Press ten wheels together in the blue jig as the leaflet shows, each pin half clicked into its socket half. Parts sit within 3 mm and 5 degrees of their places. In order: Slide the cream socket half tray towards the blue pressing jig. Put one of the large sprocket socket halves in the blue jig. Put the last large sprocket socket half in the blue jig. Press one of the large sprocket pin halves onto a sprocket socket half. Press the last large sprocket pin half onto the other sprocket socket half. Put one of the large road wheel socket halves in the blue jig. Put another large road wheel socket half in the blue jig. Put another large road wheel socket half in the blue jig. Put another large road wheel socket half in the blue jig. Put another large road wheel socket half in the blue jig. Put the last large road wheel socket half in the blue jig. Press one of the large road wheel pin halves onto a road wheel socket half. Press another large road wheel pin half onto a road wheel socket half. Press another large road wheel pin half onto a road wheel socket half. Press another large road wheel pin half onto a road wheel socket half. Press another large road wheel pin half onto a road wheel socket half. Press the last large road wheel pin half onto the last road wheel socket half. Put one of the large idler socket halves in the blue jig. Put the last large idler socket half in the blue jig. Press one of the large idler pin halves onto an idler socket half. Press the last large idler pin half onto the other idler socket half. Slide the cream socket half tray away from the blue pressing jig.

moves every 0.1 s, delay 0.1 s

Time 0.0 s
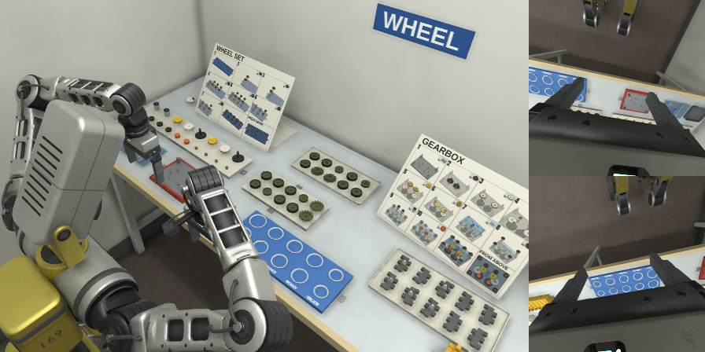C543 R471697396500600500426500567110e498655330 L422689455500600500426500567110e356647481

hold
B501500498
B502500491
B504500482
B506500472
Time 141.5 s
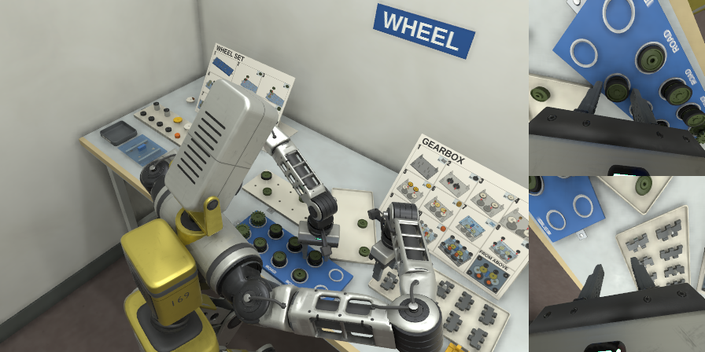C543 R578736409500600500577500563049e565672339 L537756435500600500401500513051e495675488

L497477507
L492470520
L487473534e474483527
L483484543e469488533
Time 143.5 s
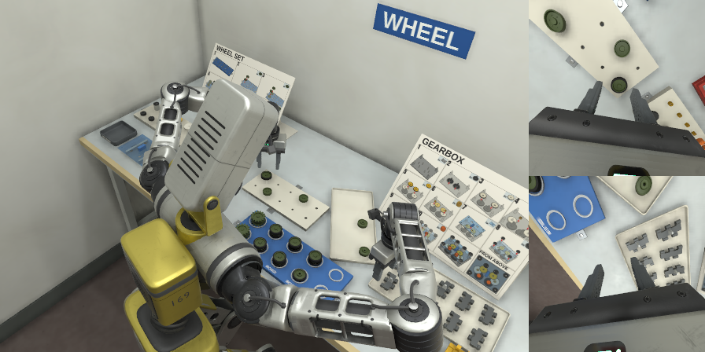C543 R578736409500600500577500563049e565672339 L502744523500600499401500513051e432677525

L497515509
L499512503
L500507500
hold
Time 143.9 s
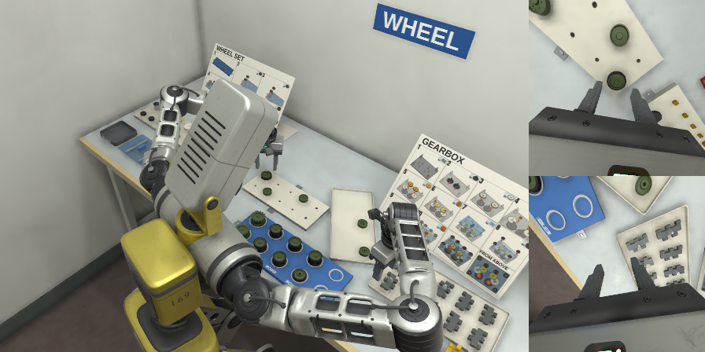C543 R578736409500600500577500563049e565672339 L501750526500600500401500513051e430680526

L500501500
hold
hold
L501505499
L501511499
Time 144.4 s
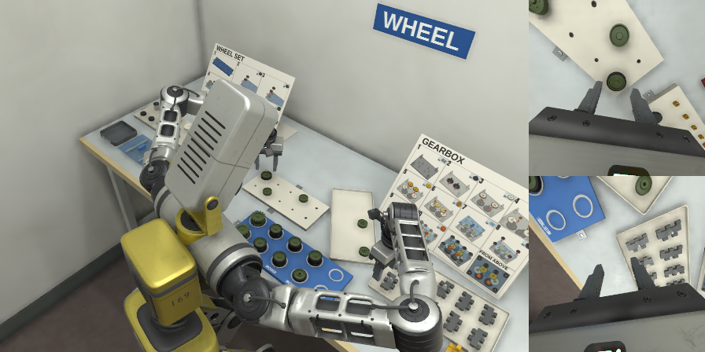C543 R578736409500600500577500563049e565672339 L501750526500600500401500513051e430680526

L500516499e504501500
L500517500
L500514500
L500511500
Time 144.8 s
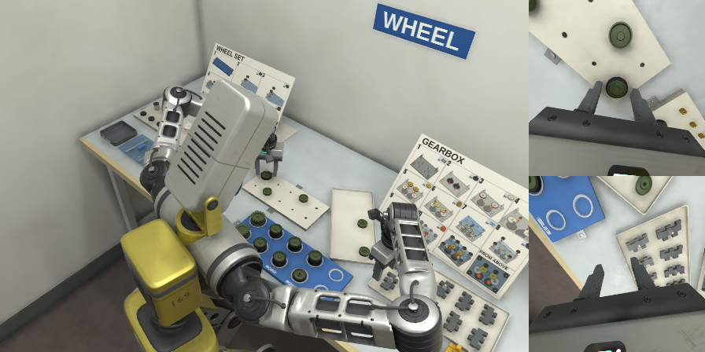C543 R578736409500600500577500563049e565672339 L501757526500600500401500513051e432681526

hold
hold
hold
R500500500500500500495 L500500500500500500460
L500500500500500500460
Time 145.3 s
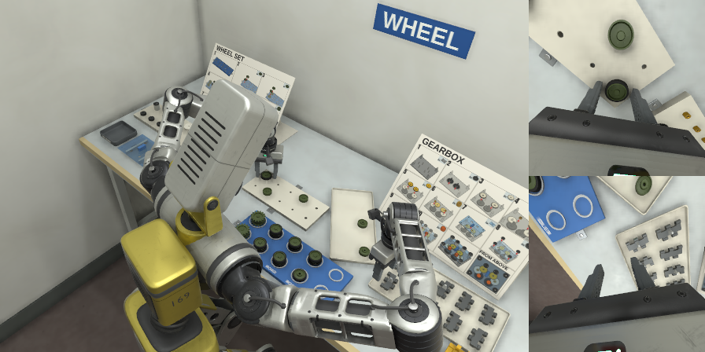C543 R578736409500600500577500563049e565672339 L501759526500600500401500513051e432682526

L500500500500500500460
L500500500500500500490
R499501505 L500495500500500500490
R499503514 L500486500500500500490
R498505527 L501475496
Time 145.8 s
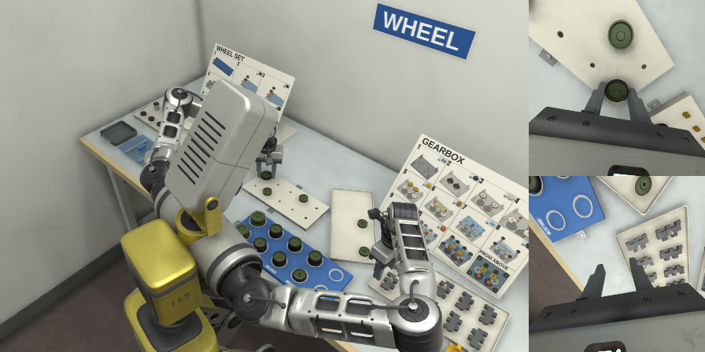C543 R578736410500600500577500563044e565672340 L501758526500600500401500513038e432682526

R496508541 L503464488
R495511550 L505466475
R495513552e505499553 L509477460e511484496
R496515547e502502548 L511489451
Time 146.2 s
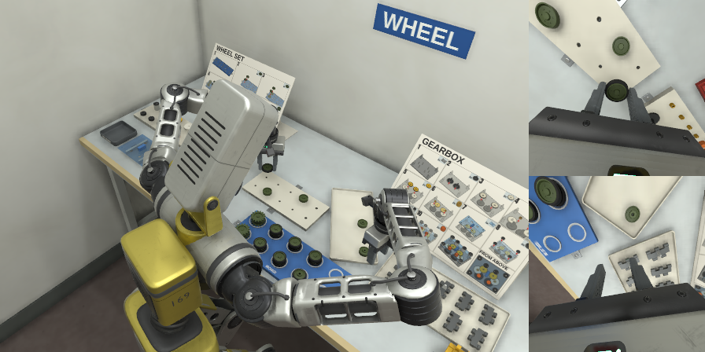C543 R576739426500600500577500563044e568670356 L503745520501600500401500513038e431678525

R497518539e501508540 L512496448
R498521528e500510529 L512500447
R499522515 L512500447
R500519506 L512500447
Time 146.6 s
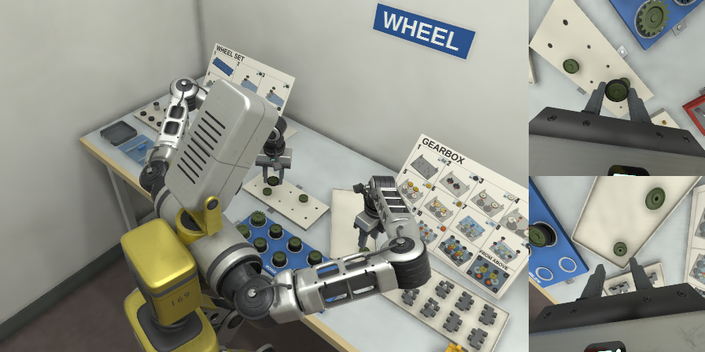C543 R575747443500600499577501563044e569673374 L508743499500600500401500513038e441672523

R500514501 L512500447
R500508500 L512500447
L512500447e540490480
L512500447e540490476
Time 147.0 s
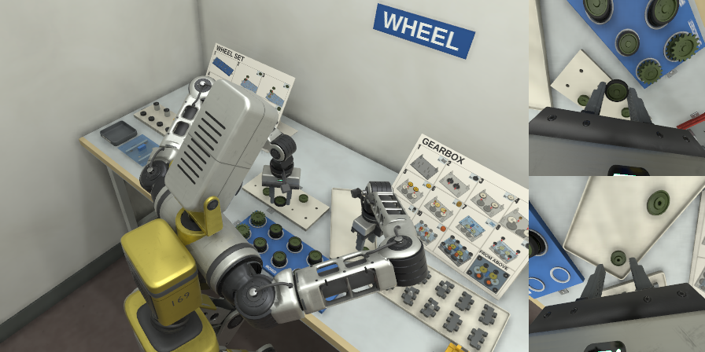C543 R575753445500600500577500563044e569676376 L513743476500600500401500513038e457669518

L512500448e539492473
L512500448
R500500500 L512500448
L511500448
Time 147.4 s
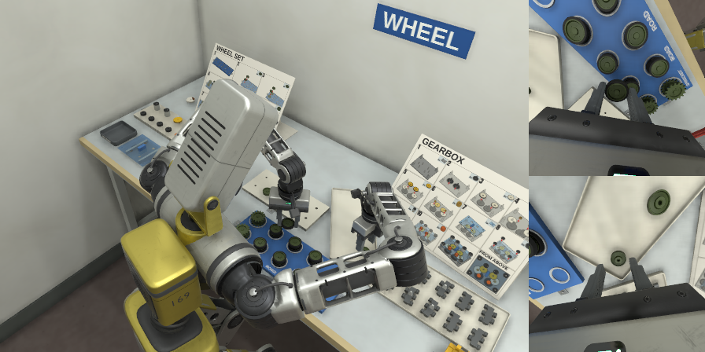C543 R575753445500600500577500563044e569676376 L518743453500600500401500513038e475665506

L511500450
L510502454
L509504460e523501467
L507508470
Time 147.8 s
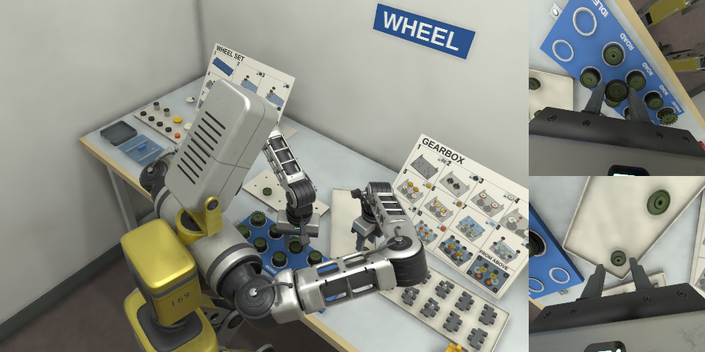C543 R575753445500600500577500563044e569676376 L523743431500600500401500513038e489665491

L505513481
L503515490
L501512497
L500508500
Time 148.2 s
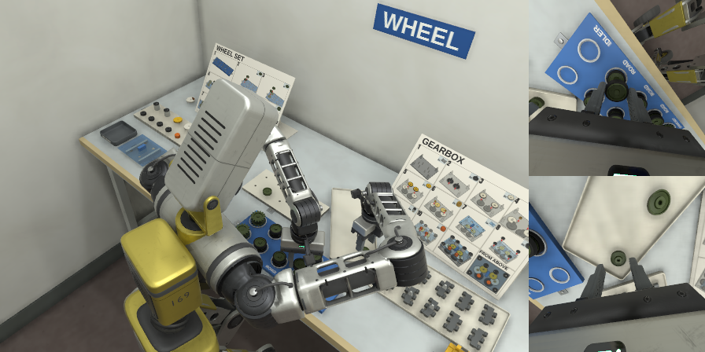C543 R575753445500600500577500563044e569676376 L525748422500600500401500513038e495668482

hold
hold
hold
R501505500 L500503500
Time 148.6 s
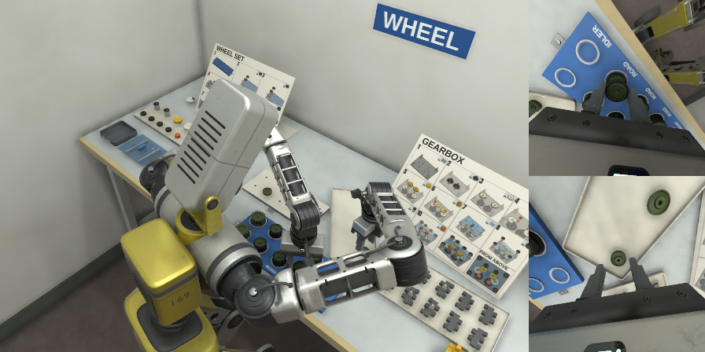C543 R575753445500600500577500563044e569676376 L525750422500600500401500513038e495669482

R503510501 L500506500
R502514501 L501507500
R501514501 L501507500
R500512500 L500507500
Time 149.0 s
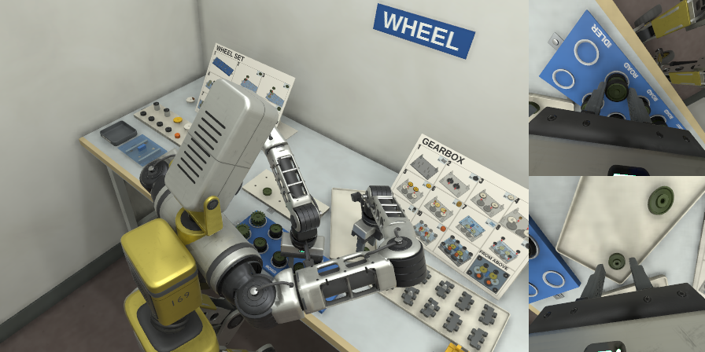C543 R575757445500600500577500563044e570678377 L525752422500600500401500513038e496670482

R500509500 L500508500
L500509500
L500509500
R500500500 L500509500
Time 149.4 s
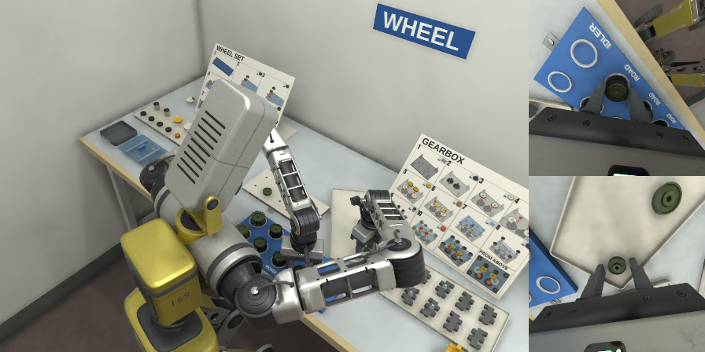C543 R575760445500600500577500563044e570680378 L525755422500600500401500513038e496672482

L500512501
hold
L499510501
L499503501
L499495500
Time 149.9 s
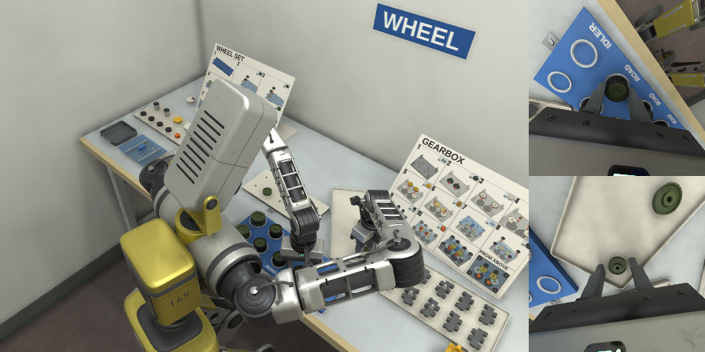C543 R575761445500600500577500563044e570680378 L525755422501600500401501513038e496672482

L500494500
L500495500
hold
hold
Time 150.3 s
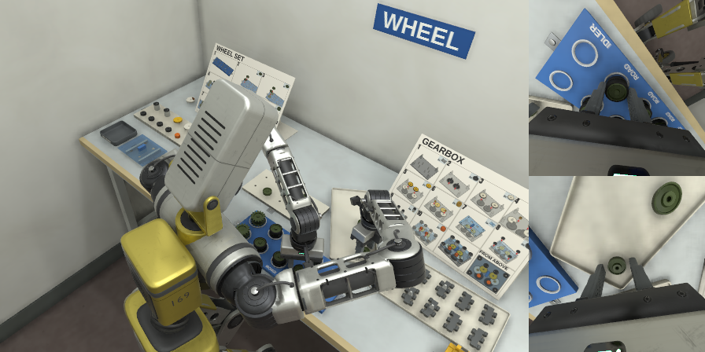C543 R575761445500600500577500563044e570680378 L525754422500600500401500513038e496671482

hold
L500503500
L500506500
L500505500e501499497
hold
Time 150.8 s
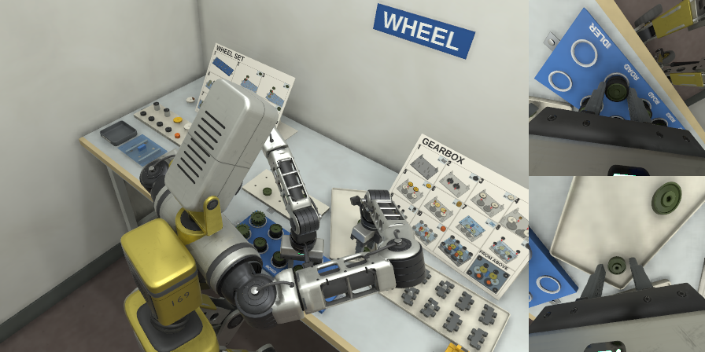C543 R575761445500600500577500563044e570680378 L525755422500600500401500513038e496672482

hold
hold
R500500500500500500460 L500501500500500500510
R500500500500500500460
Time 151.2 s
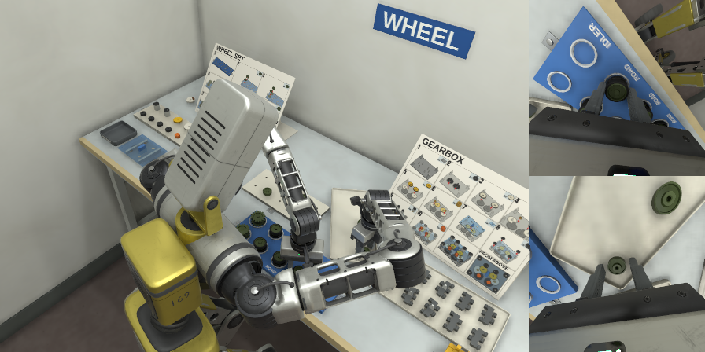C543 R575761445500600500577500563044e570680378 L525755422500600500401500513038e496671481

R500500500500500500470
L500500500
L500495500
L500486500
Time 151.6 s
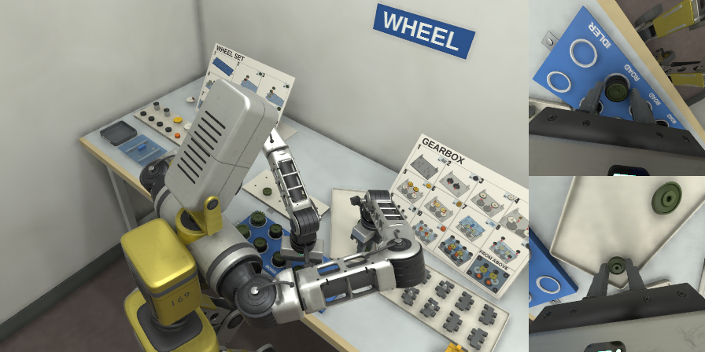C543 R575761445500600500577500563030e570680378 L525756422500600500401500513048e496671481

L501477509
L502471523
L504474537
L505485547
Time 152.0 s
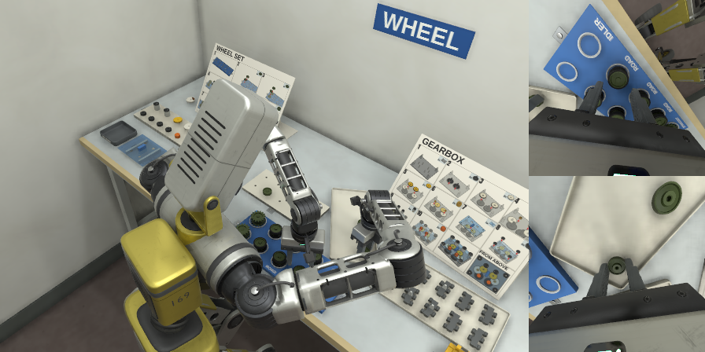C543 R575761445500600500577500563030e570680378 L525747426500600500401500513048e492667486

R500496500 L506494553
R500488500 L505499555
R498475498 L505500555e475503527
R495462495 L505500555
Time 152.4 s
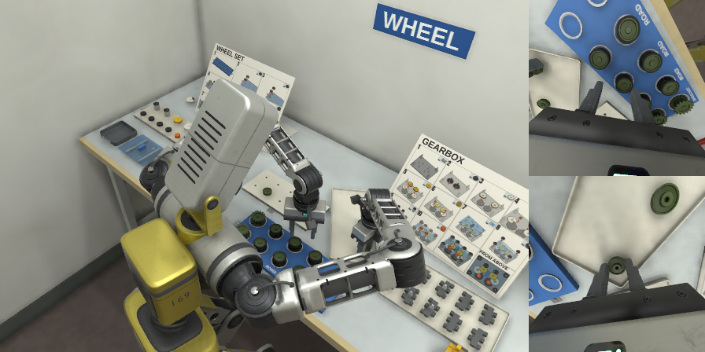C543 R575758445500600500577500563030e570679377 L528742448500600500401500513048e482667501

R486462487 L506500554
R473473476e497480473 L506500554
R465486469e497483470 L506501553
R464495467e497489471 L505501552
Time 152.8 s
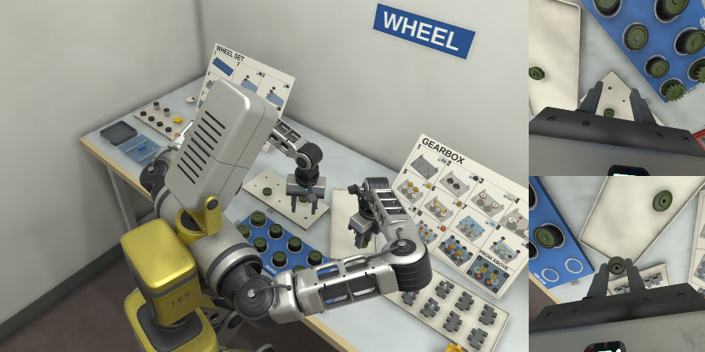C543 R569744439501600500577499563030e569671369 L530742472500600499401500513048e471670511

R466501469 L505502548
R470505473 L504505542
R478509480 L503510532
R487514488 L502515520
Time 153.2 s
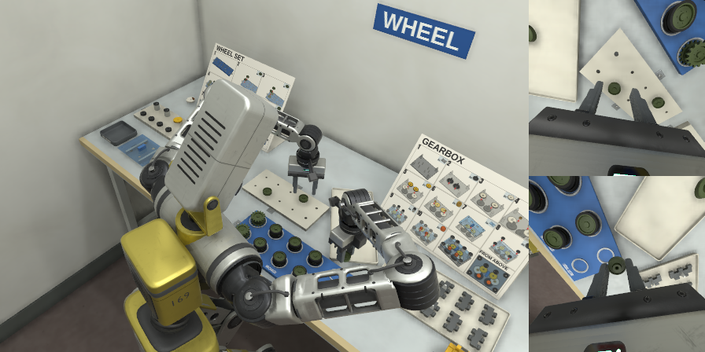C543 R555743426501600500577499563030e567668358 L532744492500600499401500513048e465674516

R493515494 L502515509
R497513498 L501512503
R499508499 L501508500
hold
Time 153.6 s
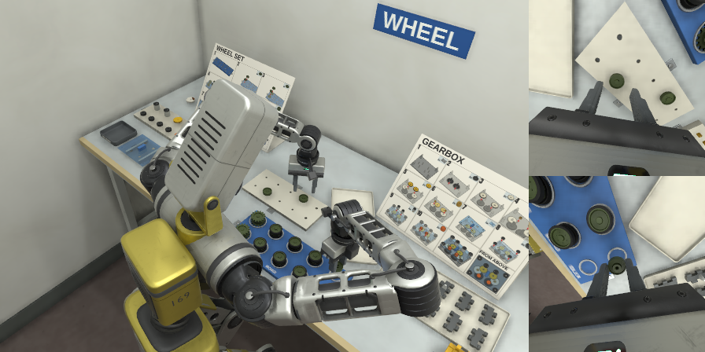C543 R551749423500600500577500563030e568670357 L533749498500600500401500513048e465678517

hold
hold
R501506500
R502511500
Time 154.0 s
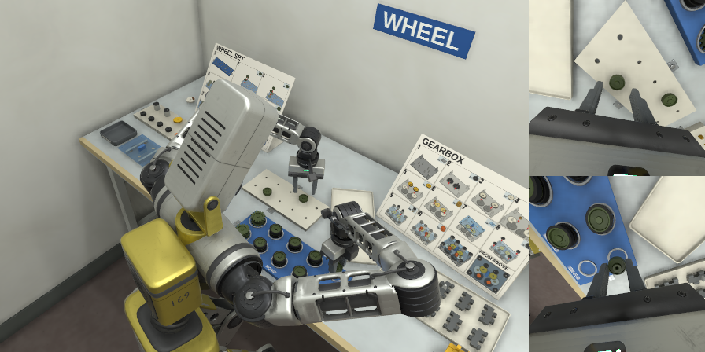C543 R551750423500600500577500563030e568670357 L533750498500600500401500513048e465678517

R501515500
R500515501e502504505
R500514500e501502506
R501510500e501503503
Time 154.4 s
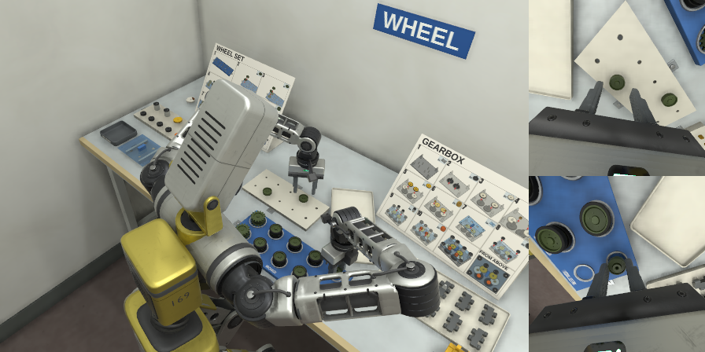C543 R551756423500600500577500563030e569673359 L533750498500600500401500513048e465678517

R500505500 Le500496499
hold
hold
hold
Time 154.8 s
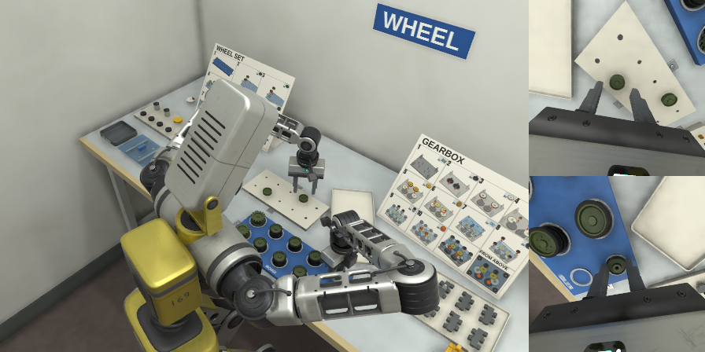C543 R551758423500600500577500563030e570673360 L533750498500600500401500513048e465677517

R500501500500500500513
hold
hold
hold
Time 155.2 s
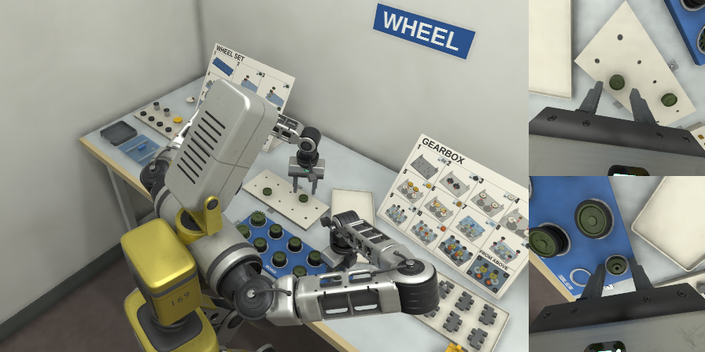C543 R551758423500600500577500563043e570673360 L533750498500600500401500513048e465677517

R500495500
R500486500
R503475504
R507466512
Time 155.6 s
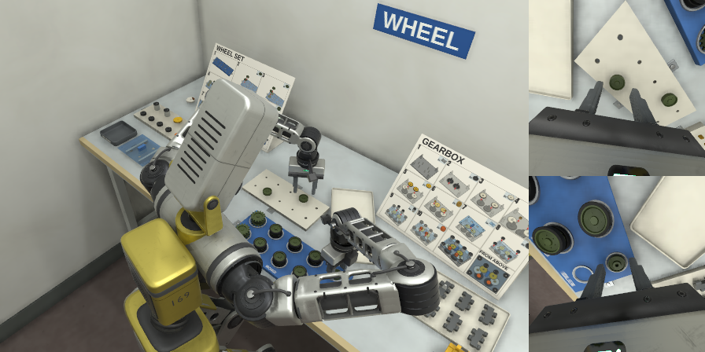C543 R551754423500600500577500563043e569672359 L533750498500600500401500513048e465677517

R513467524
R519478536
R524490543e498498537
R526497546e498504541
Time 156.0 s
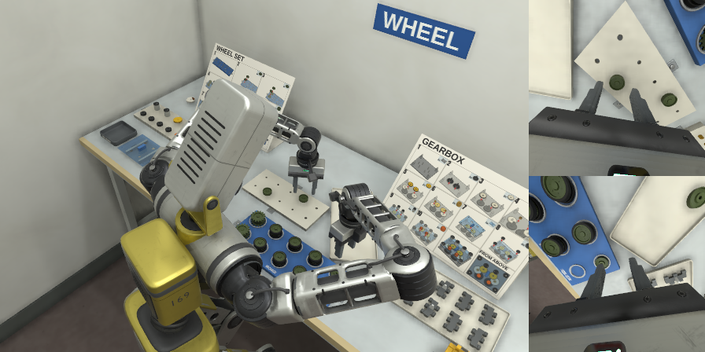C543 R558743435500600500577500563043e568668364 L533750498500600500401500513048e465677517

R526500547e497509542
R526501547e494510543
R526502546
R525503544
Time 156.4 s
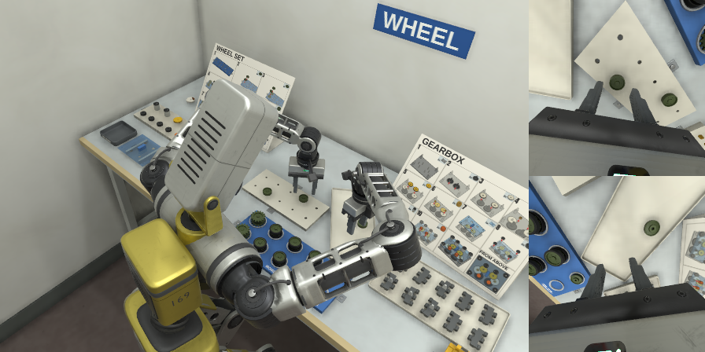C543 R569742455500600499577501563043e566671382 L533750498500600500401500513048e465677517

R522507539
R518512533
R514517523
R508520513
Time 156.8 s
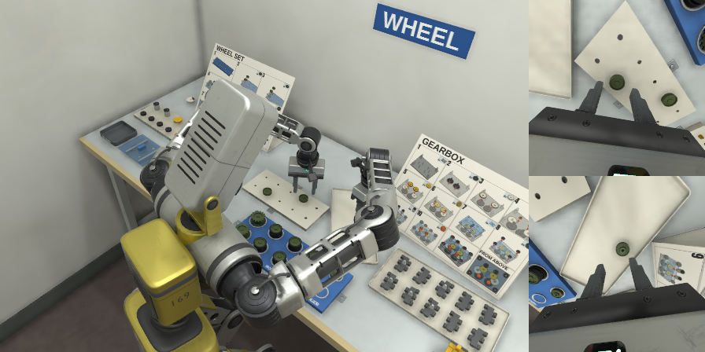C543 R577746471499600500577501563043e561679400 L533750498500600500401500513048e465677517

R504518505
R501513501
R501508500
hold
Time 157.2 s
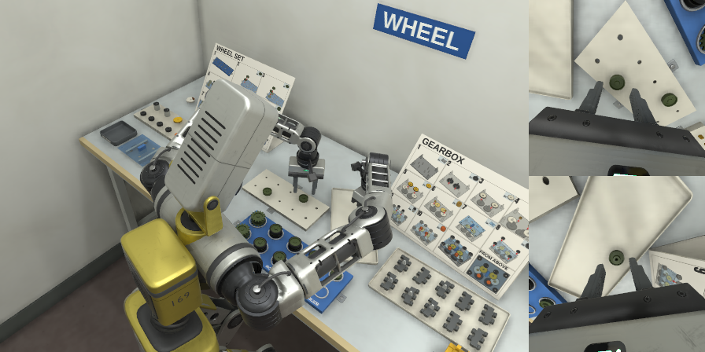C543 R579752473500600500577500563043e559684405 L533750498500600500401500513048e465677517

hold
hold
R500504499
R500510499
R500514499
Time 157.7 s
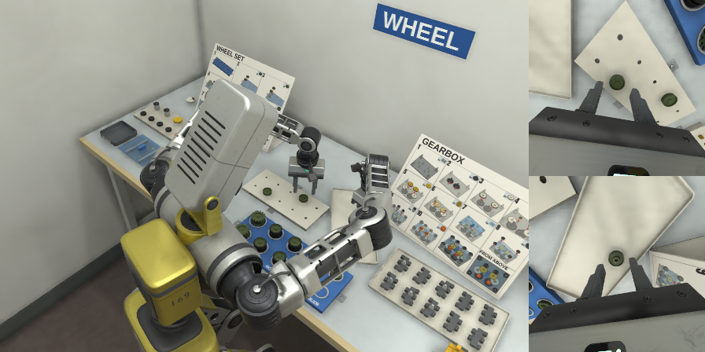C543 R579754473500600500577500563043e560685404 L533750498500600500401500513048e465677517

R500514500
R500512500
R500509500
R500505500
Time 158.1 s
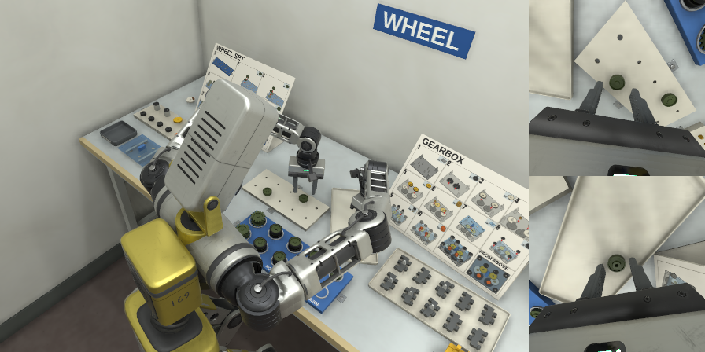C543 R579759472500600500577500563043e560688405 L533750498500600500401500513048e465677517

hold
hold
hold
R500500500500500500460
R500500500500500500460
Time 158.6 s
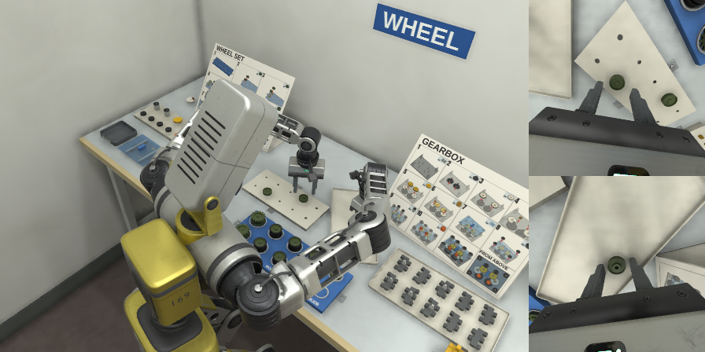C543 R579761472500600500577500563043e560689405 L533750498500600500401500513048e465677517

R500500500500500500469
hold
R500494500
R500485500
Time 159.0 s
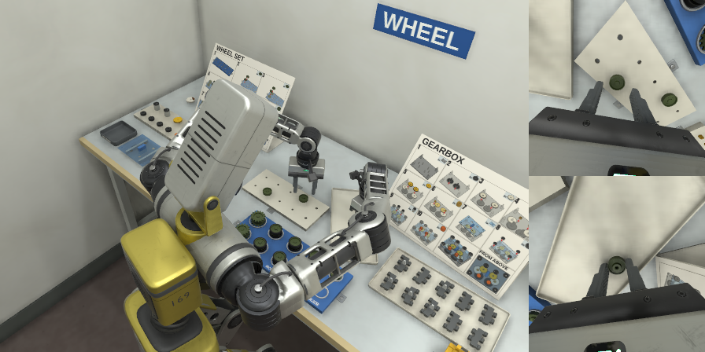C543 R579761472500600500577500563031e560689405 L533750498500600500401500513048e465677517

R498472496
R494461491
R487462480e508468474
R478474465e512468461
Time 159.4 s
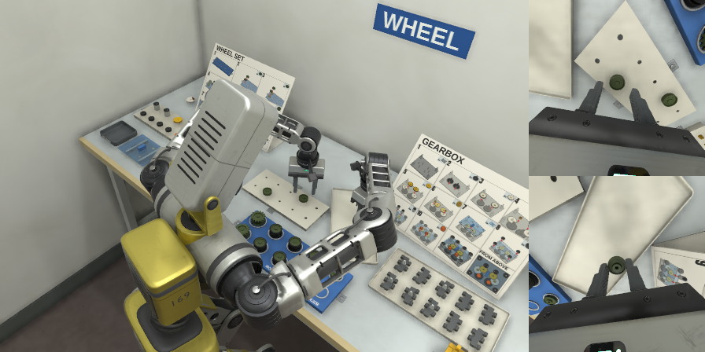C543 R577747470501600500577499563031e561682401 L533750498500600500401500513048e465677517

R473488455
R470496452
R469500452
R470501452
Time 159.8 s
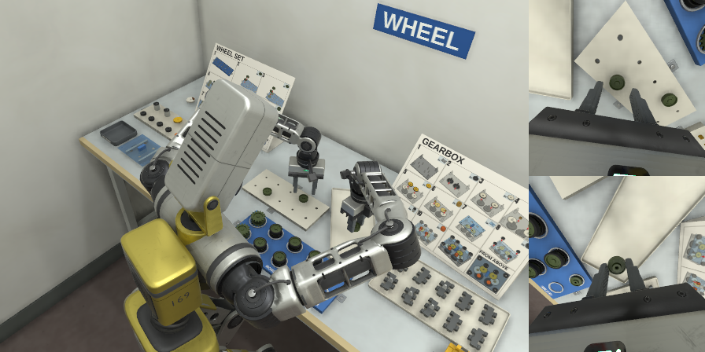C543 R565742451501600501577499563031e566671383 L533750498500600500401500513048e465677517

R470501452e502489458
R470501451
R469501452
R470501453
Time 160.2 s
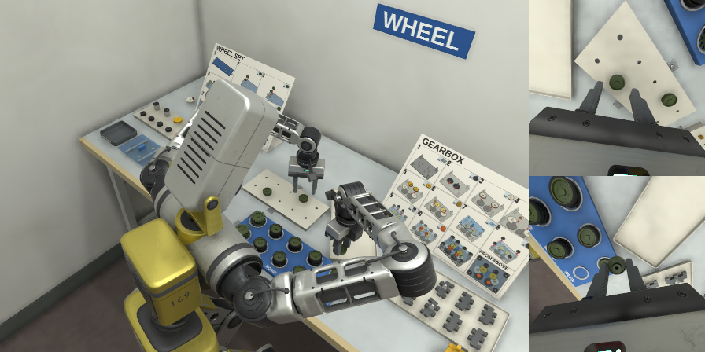C543 R553742430501600501577499563031e567666365 L533750498500600500401500513048e465677517

R473502457
R476504462e496501471
R482509470e497503478
R488514481e500505489
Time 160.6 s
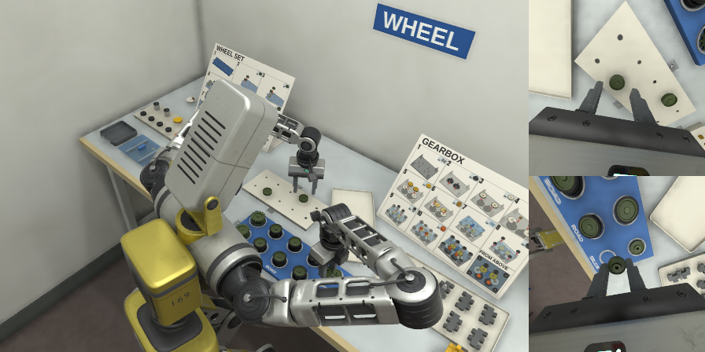C543 R541743413501600500577499563031e566667350 L533750498500600500401500513048e465677517

R493515490500500501500
R497513496
R500508499
hold
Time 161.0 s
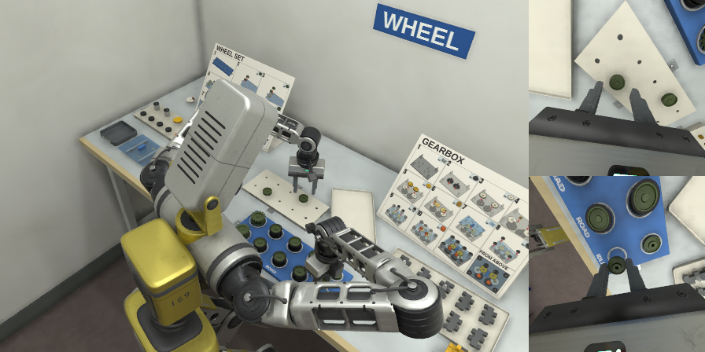C543 R539749409500600500577500563031e566669347 L533750498500600500401500513048e465677517

R500501500
hold
hold
L500500500500500500494
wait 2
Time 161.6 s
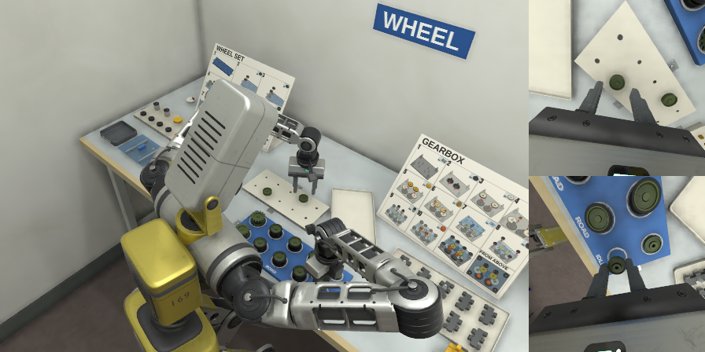C543 R539750409500600500577500563031e566670347 L533750498500600500401500513046e465677517

hold
R500503501 L499503500
R500508501 L499508500
R501513500 L499513500
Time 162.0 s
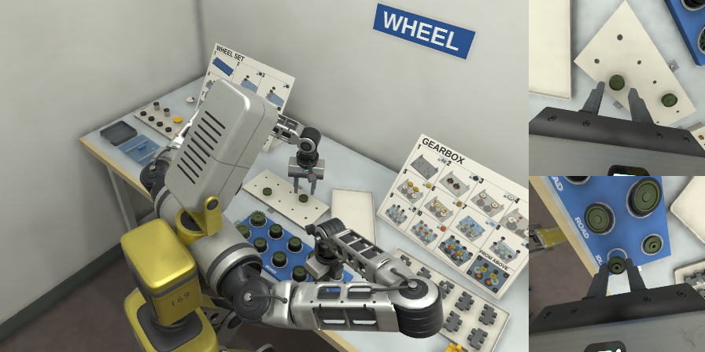C543 R539751409500600500577500563031e567670347 L533751498500600500401500513042e465677517

R501516500 L500516500
R500515500e504512505 L500516500
R500512500e504514502 L500513500
R500508500e503511500 L500508500
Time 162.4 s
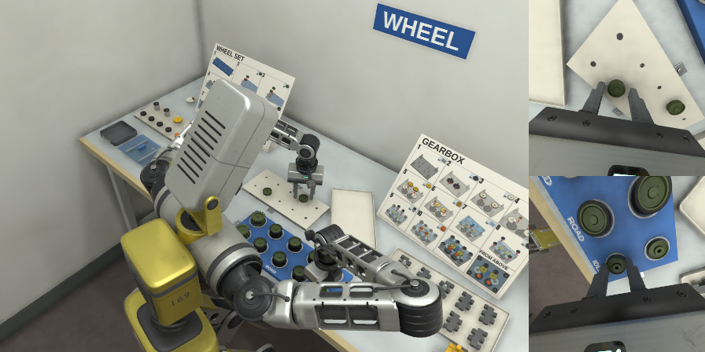C543 R539757409500600500577500563031e568673349 L532758498500600500401500513042e466680517

hold
hold
hold
R500501500500500500513 L500500500500500500460
L500500500500500500460
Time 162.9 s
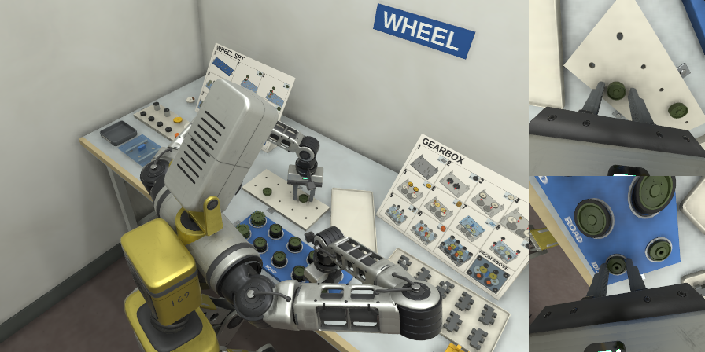C543 R539758409500600500577500563031e569676349 L532759498500600500401500513042e467681517

L500500500500500500466
hold
R500495500 L500495500
R500486500 L500487500
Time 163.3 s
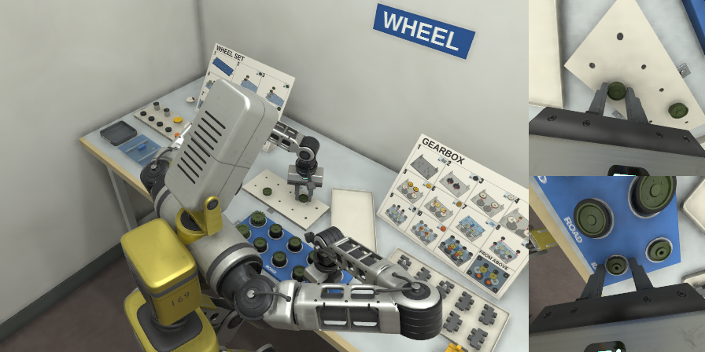C543 R539759409500600500577500563044e569676349 L532759498500600500401500513031e467681517

R500473500 L500476497
R501459500 L502465491
R507455493 L505465478e506480491
R516461481 L509476463e516482485
